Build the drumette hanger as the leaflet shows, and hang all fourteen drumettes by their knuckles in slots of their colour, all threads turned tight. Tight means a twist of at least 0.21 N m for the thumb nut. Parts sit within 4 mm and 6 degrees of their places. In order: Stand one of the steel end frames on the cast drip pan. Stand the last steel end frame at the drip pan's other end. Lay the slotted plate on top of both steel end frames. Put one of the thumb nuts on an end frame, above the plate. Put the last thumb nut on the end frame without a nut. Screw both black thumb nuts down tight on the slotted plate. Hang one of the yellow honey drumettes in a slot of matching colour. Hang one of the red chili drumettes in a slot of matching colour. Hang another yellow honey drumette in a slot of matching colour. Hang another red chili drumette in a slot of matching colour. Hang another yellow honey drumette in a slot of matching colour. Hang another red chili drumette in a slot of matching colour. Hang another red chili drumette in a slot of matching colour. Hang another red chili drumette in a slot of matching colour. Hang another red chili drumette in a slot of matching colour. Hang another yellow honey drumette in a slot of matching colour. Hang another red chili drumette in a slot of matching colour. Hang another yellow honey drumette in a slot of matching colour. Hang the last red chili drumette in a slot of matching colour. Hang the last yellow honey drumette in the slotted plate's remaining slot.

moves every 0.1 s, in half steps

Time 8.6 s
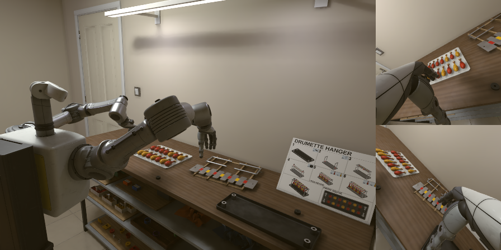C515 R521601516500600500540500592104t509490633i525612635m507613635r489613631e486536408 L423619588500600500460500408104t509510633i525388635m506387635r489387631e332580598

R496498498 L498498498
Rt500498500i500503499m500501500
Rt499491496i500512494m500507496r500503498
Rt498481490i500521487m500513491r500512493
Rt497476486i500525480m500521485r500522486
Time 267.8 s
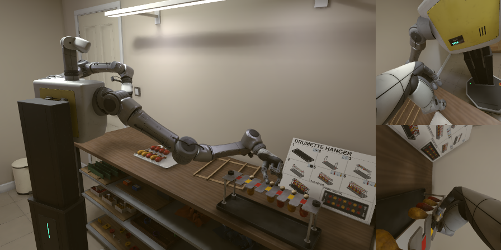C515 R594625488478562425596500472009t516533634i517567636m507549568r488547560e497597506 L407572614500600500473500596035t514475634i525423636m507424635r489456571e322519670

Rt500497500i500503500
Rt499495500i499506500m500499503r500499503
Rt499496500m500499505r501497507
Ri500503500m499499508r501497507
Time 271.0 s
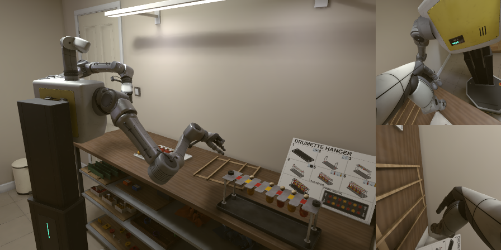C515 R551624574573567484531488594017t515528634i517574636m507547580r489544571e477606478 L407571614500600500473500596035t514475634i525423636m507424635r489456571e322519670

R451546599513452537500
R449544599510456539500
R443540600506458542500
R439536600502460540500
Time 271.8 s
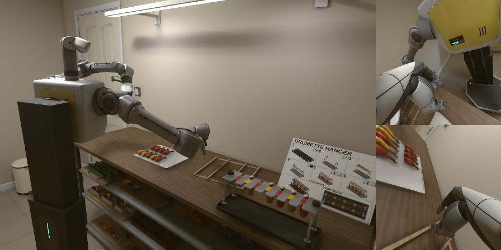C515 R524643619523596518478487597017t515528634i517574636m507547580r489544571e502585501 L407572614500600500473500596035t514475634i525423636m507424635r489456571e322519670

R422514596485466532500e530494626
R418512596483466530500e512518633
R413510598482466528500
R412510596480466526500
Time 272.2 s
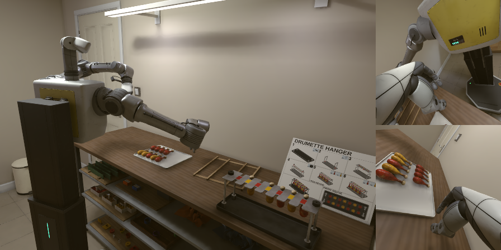C515 R508647638499600509458491590017t515528634i517574636m507547580r489544571e506586527 L407572614500600500474500596035t514475634i525423636m507424635r489456571e322519670

R412512596480466522500
R412512594480464520500
R410512593479466516500
R412512588479468514500
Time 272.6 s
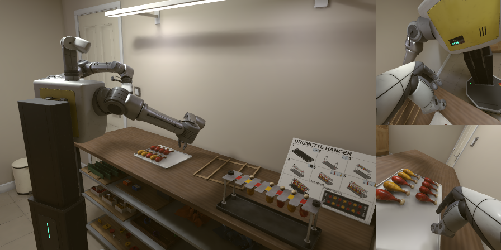C515 R492650655484599494440495580017t515528634i517574636m507547580r489544571e499590559 L407572614500600500473500596035t514475634i525423636m507424635r489456571e322519669

R423516575483472510500
R435516562487476507500
R454518540490482503500
R468516525494488501500
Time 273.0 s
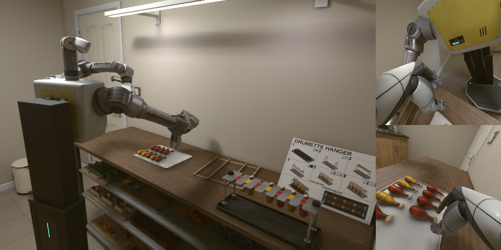C515 R476654671480595478425499566017t515528634i517574636m507547580r489544571e486589585 L407572614500600500473500596035t514475634i525423636m507424635r489456571e322519669

R485512509
hold
R498498496500500500500
hold
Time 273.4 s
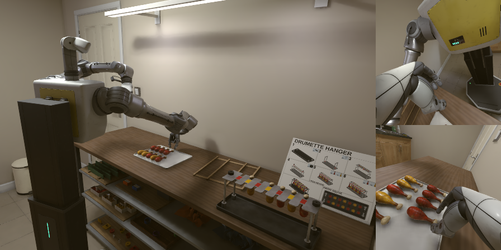C515 R475656673480595476423500564017t515528634i517574636m507547580r489544571e482588589 L407571614500600500473500596035t514475634i525423636m507424635r489456571e322519669

hold
R498514500500502498500
R498532500t501503500i500498500
R498536498500502500500t501506500i500494500
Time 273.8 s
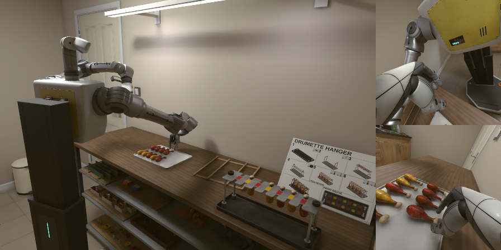C515 R475660673480595476423500564016t515528634i517573636m507547580r489544571e480589591 L407571614500600500473500596035t514475634i525423636m507424635r489456571e322519669

R498528496
R498514496t501505500i500494500
Rt501505500i501494500
Rt500501499i500497499
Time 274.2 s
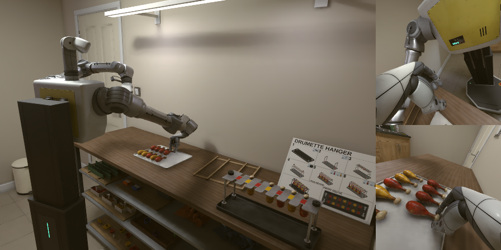C515 R475664673480595476424500565008t516533635i517568636m507547580r489544571e478590593 L407571614500600500473500596035t514475634i525423636m507424635r489456571e322519669

Rt501506498i501493498m500500498r500500499
Rt501509497i501491497m500500496r500500497
Rt501509498
Rt501509498m500500497r500500497
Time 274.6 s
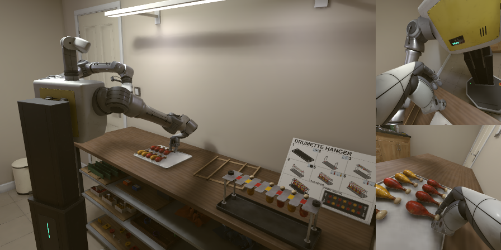C515 R475664673480595476424500565007t516534634i517566636m507548577r489544569e478590593 L407572614500600500473500596035t514475634i525423636m507424635r489456571e322519669

Rt501509498m500500497r500500497
Rt501509498m500500497r500500497
Rt501508498m500500497r500500497
R496498496502500498500t500508498m500500497r500501497
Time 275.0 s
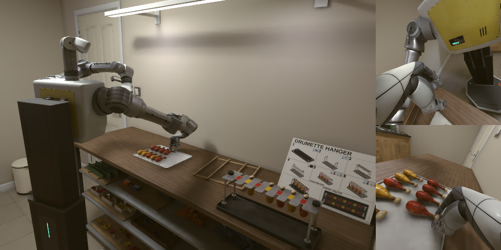C515 R475664673480595476424500565006t516534634i517566635m507548574r489544565e478590593 L407571614500600500473500596035t514475634i525423636m507424635r489456571e322519669

R496490496511500491500
R495480492520500482500t501508498m500500497r500501497
R493468489534500473500t501509498m500500497e563518404
R491460485545500466500
